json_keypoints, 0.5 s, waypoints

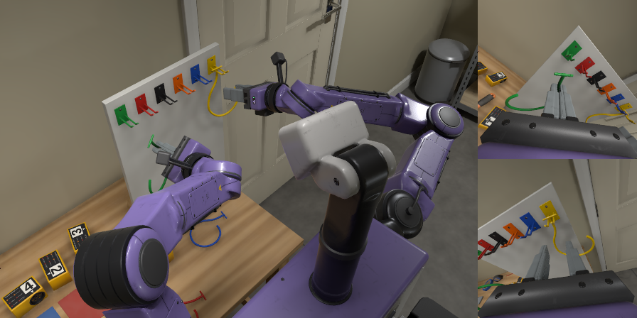R 556 -282 436, 94 9 -33, -1 -96 -29, 34. L 534 -30 429, 96 -4 -28, 12 -84 53, 5. Camera -85 349 1126, 49 -49 -72, -72 -70 -1
{"right": {"points": [443.8, -293.4, 475.6, 556.7, -256.8, 443.7, 556.2, -308.1, 428.0]}, "left": {"points": [419.1, -25.2, 462.8, 535.7, -40.5, 435.9, 532.8, -19.8, 422.9]}}

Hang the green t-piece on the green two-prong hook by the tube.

{"right": {"points": [444.1, -293.3, 475.7, 557.1, -256.7, 443.8, 556.6, -308.0, 428.1]}, "left": {"points": [425.8, -24.2, 474.3, 542.3, -37.7, 447.1, 540.0, -20.9, 436.5]}}
